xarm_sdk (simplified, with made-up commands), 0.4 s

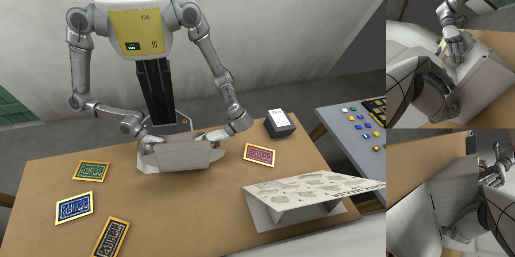R 587 28 22, 74 11 -67, -9 99 6, 0, tips 17 43 134, 24 58 136, 6 56 135, -11 55 131. L 601 249 69, 39 -29 -87, 3 95 -30, 28, tips 15 -30 134, 25 -73 135, 6 -75 135, -11 -71 131. Base. Camera 983 130 877, -55 8 -83, 14 99 0
right.set_servo_cartesian([587.4, 28.4, 22.5, 175.1, 48.0, -178.4])
right.set_gripper_position(0)
right.move_thumb(17.3, 43.1, 133.8)
right.move_index(24.0, 58.5, 136.1)
right.move_middle(6.4, 56.3, 135.0)
right.move_ring(-10.8, 55.4, 130.6)
left.set_servo_cartesian([601.4, 249.1, 68.9, -161.0, 22.3, -174.6])
left.set_gripper_position(230)
left.move_thumb(15.2, -29.6, 133.5)
left.move_index(24.8, -72.9, 134.9)
left.move_middle(6.4, -74.7, 134.9)
left.move_ring(-11.2, -71.3, 131.4)
base.move(0.0, 0.0, 0.0)

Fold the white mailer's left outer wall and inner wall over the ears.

right.set_servo_cartesian([589.2, 26.8, 10.3, 175.2, 50.0, -178.3])
right.move_thumb(18.4, 55.5, 129.6)
right.move_index(22.9, 49.6, 132.9)
right.move_middle(6.3, 53.6, 133.8)
right.move_ring(-10.8, 55.3, 130.5)
left.set_servo_cartesian([601.6, 251.5, 58.0, -173.3, 33.9, -179.1])
left.set_gripper_position(149)
left.move_thumb(14.5, -36.4, 132.5)
left.move_index(24.7, -68.5, 134.9)
left.move_middle(6.3, -70.7, 134.9)
left.move_ring(-11.2, -66.8, 131.4)
